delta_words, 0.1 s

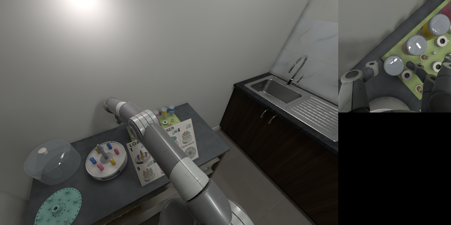R -307 796 697, 11 94 33, 95 0 -30, 64, tips 0 -45 176, 30 124 158, 0 42 178, -30 124 158. Base. Camera 906, 0 70 71, 100 0 0

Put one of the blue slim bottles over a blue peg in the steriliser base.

R down 5 tipaway 0 close 1t500500500i500501499m500500500r500501499 B500500500
